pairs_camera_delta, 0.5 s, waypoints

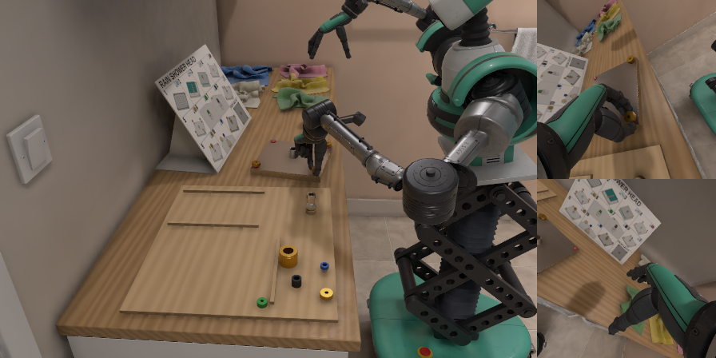R 200 -403 1496, 3 87 49, -99 -2 10, 96, tips 15 -12 123, 21 106 124, 4 106 125, -13 107 122, -28 104 102. L 128 -30 1247, 4 87 48, 10 48 -87, 21, tips 15 -28 124, 23 -65 125, 6 -64 124, -10 -40 59, -21 -40 54. Base. Camera 625, -3 -87 -49

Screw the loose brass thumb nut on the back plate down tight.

R: position x=+1 y=+0 z=-1 | L: position x=+2 y=-1 z=+1 rotation rx=-1.3 ry=-52.7 rz=-29.8 thumb thumb_x=+0 thumb_y=+0 thumb_z=-1 index index_x=+0 index_y=+0 index_z=-1 middle middle_x=+0 middle_y=+0 middle_z=+0 ring ring_x=+0 ring_y=+0 ring_z=+0 little little_x=+0 little_y=+0 little_z=+0 | base forward=+0 left=+0 turn_left=+0.0
